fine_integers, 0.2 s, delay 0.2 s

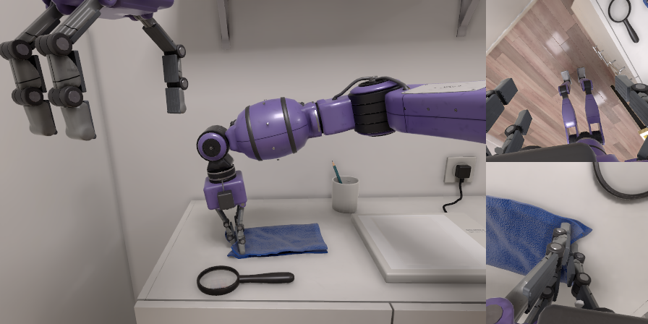R 659 -359 24, -12 -8 -99, 83 55 -15, 4. L 548 -5 375, 0 0 -100, 0 -100 0, 128. Camera 286 210 423, 50 -82 -28, -86 -51 -5
65859,-35890,2417,-14527,-27024,2037,376,54831,-500,37509,31401,31,-6,12800

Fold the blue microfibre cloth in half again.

64918,-36525,5260,-14868,-27429,638,593,54858,-504,37512,31402,25,-4,12800
